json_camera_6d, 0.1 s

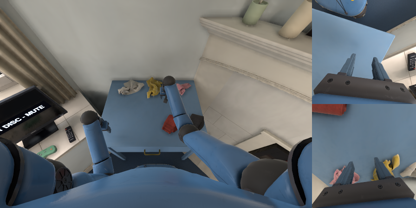R 76 -55 899, -1 34 94, -100 0 -1, 60. L -342 182 771, -3 50 86, -99 7 -8, 50. Base. Head 0 56. Camera 979, 0 -56 -83
{"right": {"position": [0.076, -0.055, 0.899], "rotation": [0.006, 0.939, -0.343, -1.000, 0.004, -0.009], "gripper": 0.060}, "left": {"position": [-0.342, 0.182, 0.771], "rotation": [0.096, 0.862, -0.498, -0.995, 0.067, -0.076], "gripper": 0.050}, "base": [0.000, 0.000, 0.000], "head": [0.000, 0.981]}

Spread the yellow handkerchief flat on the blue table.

{"right": {"position": [0.076, -0.055, 0.899], "rotation": [0.007, 0.939, -0.343, -1.000, 0.004, -0.008], "gripper": 0.060}, "left": {"position": [-0.342, 0.182, 0.771], "rotation": [0.096, 0.862, -0.498, -0.995, 0.067, -0.076], "gripper": 0.050}, "base": [0.005, 0.016, 0.001], "head": [0.000, 0.982]}
